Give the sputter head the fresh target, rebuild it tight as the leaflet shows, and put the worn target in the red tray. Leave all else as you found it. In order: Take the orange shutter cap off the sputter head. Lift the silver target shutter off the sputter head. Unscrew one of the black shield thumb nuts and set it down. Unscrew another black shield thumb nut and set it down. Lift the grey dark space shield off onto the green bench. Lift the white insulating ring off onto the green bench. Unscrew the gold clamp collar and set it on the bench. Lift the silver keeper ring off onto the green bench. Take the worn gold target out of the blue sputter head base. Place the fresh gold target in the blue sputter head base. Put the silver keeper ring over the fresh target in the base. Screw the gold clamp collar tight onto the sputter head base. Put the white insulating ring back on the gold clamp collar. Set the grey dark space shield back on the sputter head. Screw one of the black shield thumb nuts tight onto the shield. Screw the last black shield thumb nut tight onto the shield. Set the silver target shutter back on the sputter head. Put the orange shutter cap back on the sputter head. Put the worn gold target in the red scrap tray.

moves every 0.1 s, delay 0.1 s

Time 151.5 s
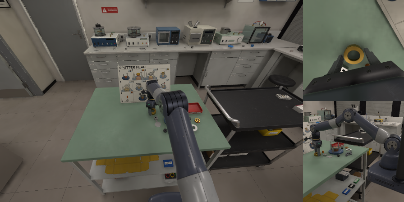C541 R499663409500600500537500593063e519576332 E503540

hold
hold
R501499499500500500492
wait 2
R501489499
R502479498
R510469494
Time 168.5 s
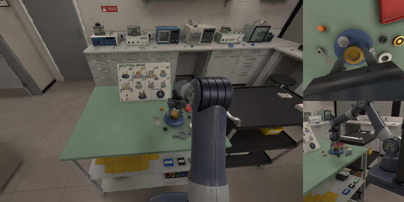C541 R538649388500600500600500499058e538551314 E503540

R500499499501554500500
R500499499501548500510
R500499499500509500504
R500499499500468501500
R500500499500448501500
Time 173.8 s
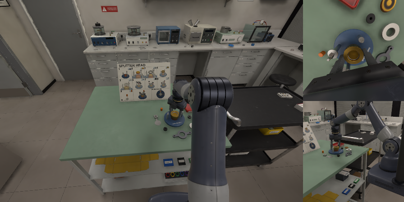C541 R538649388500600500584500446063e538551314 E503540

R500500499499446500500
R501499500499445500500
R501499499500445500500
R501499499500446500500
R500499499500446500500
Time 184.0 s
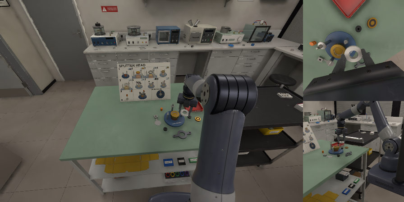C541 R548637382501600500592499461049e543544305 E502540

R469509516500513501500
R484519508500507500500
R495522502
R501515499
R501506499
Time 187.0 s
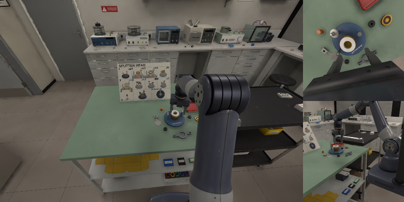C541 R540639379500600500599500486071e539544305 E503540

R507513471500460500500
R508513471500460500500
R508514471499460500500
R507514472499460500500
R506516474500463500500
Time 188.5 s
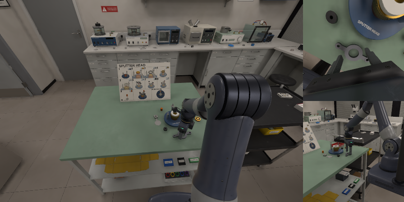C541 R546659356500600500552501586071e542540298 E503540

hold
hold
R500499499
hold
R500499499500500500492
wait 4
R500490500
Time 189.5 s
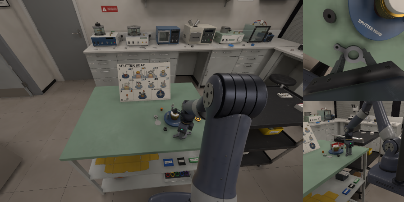C541 R546661356500600500552501586055e542541300 E503540

R500479502
R498471509
R495467519
R492467531
R490470540
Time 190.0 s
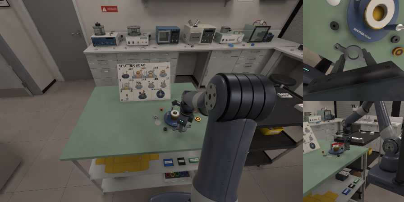C541 R544648362500600500552500586055e541538295 E503540

R489472546500501500500
R489476545
R491488538
R492499531501500500500
R496505517
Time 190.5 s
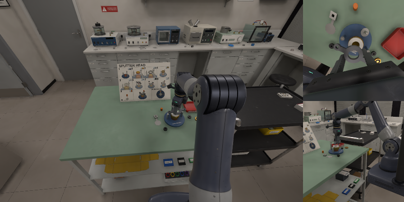C541 R538636385500600499552501585055e539545307 E503540

R499505505
R501503499
R501503498
hold
hold
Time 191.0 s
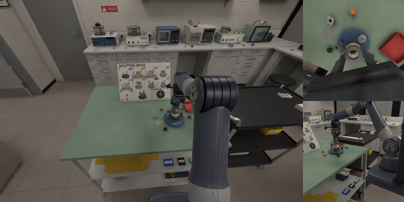C541 R537639388500600500552500585055e538548311 E503540

hold
R500504499
R500510499
R500512499
R500511499
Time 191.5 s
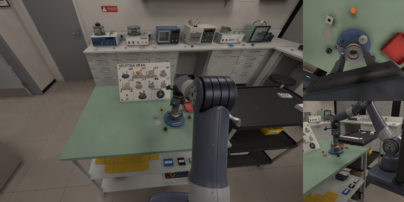C541 R537642388500600500552500585055e538549311 E503540

hold
hold
R501501499500501500514
hold
R501501499500500500500
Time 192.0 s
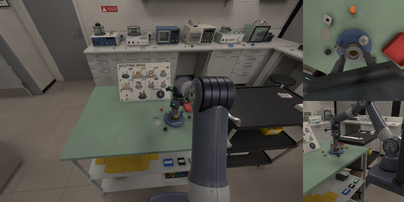C541 R537644388500600500553500585060e538549312 E503540

hold
R500498499
R500492499
R502485500500499500468
R512482501500496500500
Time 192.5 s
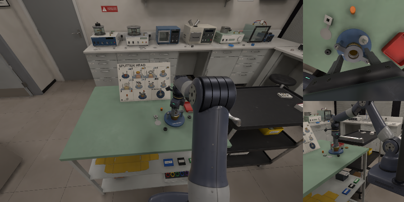C541 R537643388500600500553500585069e538549312 E503540

R523485502500493500500
R535496503500489500500
R542509505500487500500
R542519505500487500500
R538525504500487500500
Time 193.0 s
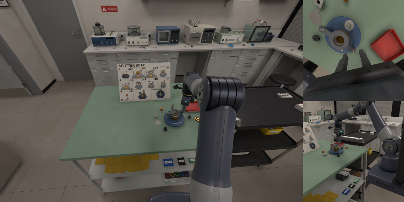C541 R554641390500600500536500593037e544550313 E503540

R529528503500490500500
R520530502501493500500
R510523500
R503513499
R500504499
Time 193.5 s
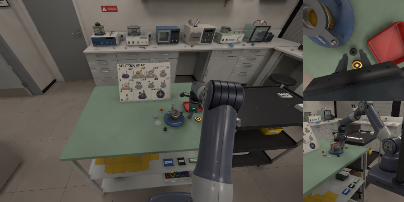C541 R565655392499600500523500597037e551557319 E503540

hold
hold
hold
R499507499
R499514499500500500480
R500511499
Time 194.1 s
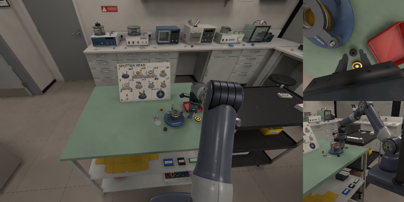C541 R565657392500600500524500597037e551558320 E503540

hold
hold
hold
hold
R500499499500500500491
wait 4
R500482499
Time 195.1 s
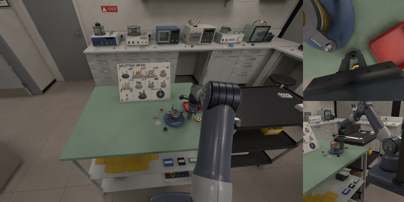C541 R565660392500600500524500597023e551559321 E503540

R500464499
R500454499
R499457499500498500500
R493467499499487500500
R487478499499474500500
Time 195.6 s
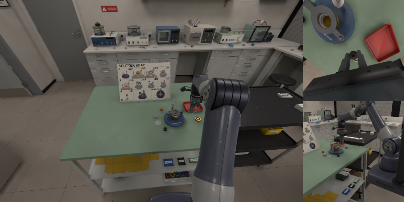C541 R564641392500600500520500598023e550553315 E503540

R483488499500467500500
R482492498500464500500
R481493498500462500500
R481493498500463500500
R483498498500467500500
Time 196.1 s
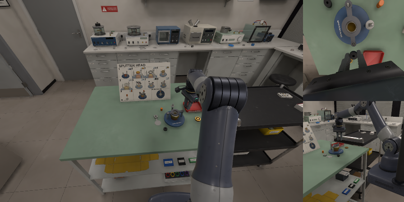C541 R555635391500600500455500589023e546550313 E503540

R487503498500474500500
R493506498500485501500
R499505499
R501504499
R500503499
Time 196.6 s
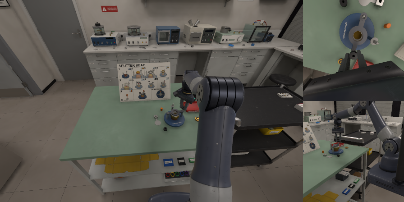C541 R550637391500600500430500571023e543550312 E503540

hold
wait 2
R501500499
R500501498
R500504498
R500506499500504500500
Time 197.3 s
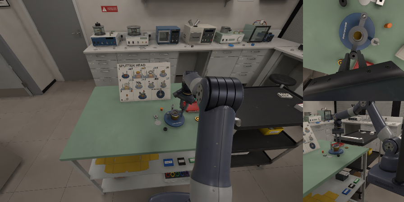C541 R550639391500600500430500571023e543550313 E503540

R501505499500524500500
R500501499501546499500
R500500498500556499500
R500500498500559500500
R500500498500559500500
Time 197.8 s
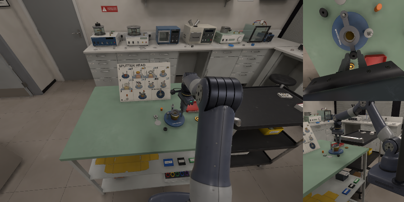C541 R550640391500600500481500598023e543550313 E503540

R500500498500559500500
R500500498500558500500
R500500498501558500500
R500500498501558500500
R500500498500559500500
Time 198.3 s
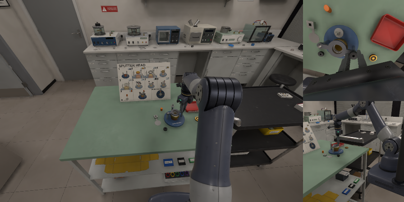C541 R550640391500600500580500560023e543550313 E503540

R500500498500559500500
R499500498500558500500
R499500498500559500500
R499500498500559500500
R499500498500559500500
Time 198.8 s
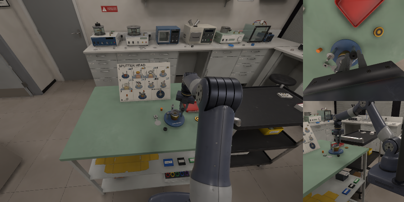C541 R550640391500600500589500455023e543550313 E502540

R499500498500559500500
R499500498501560500500
R499500498501560500500
R499500498500559500500
R499500499500559500500
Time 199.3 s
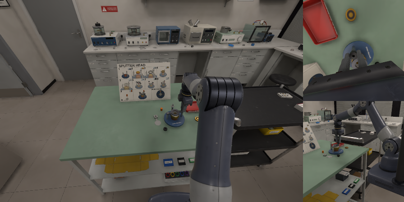C541 R550640391500600500499500400023e543550313 E503540

R499500499501558500500
R499500499501559500500
R499500499501559500500
R499500499501556500500
R499500499501534500500
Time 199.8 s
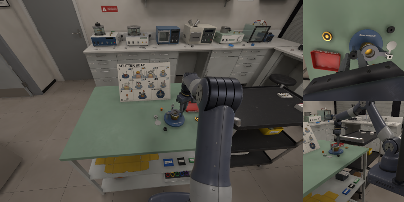C541 R550640391500600500409500458023e543550313 E503540

R499500499500512500500
hold
hold
R499499499500475500510
R499498499500450500508
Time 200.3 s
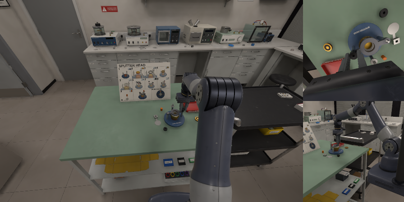C541 R550641391500600500401500487023e543550313 E503540

R500498499500440500500
R501499499500440500500
R501499499500441500500
R500499499500441501500
R500499499499441501500
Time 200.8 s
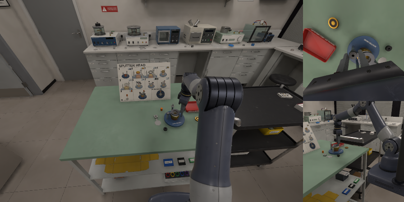C541 R550640390500600500462500408031e543550313 E503540

R501499499500440500500
R501499499500440500500
R500499499500440500500
R500500499500442500500
R500499499500440500500
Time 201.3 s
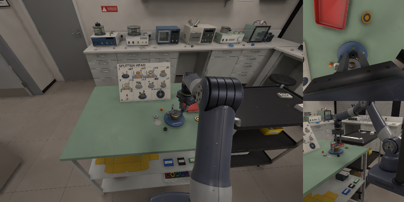C541 R550640391500600500566500425031e543550313 E503540

R500499499500441500500
R500499499500440500500
R501499499499441500500
R501499499499441500500
R500500499500440500500
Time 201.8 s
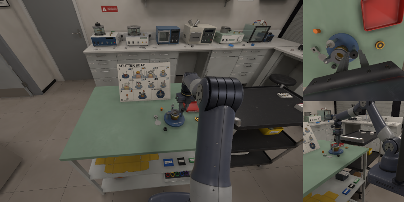C541 R550640390500600500596500527031e543550313 E503540

R500500499500442500500
R500499499500441500500
R500499499500442500500
R500499499500441500500
R501499499500441500500
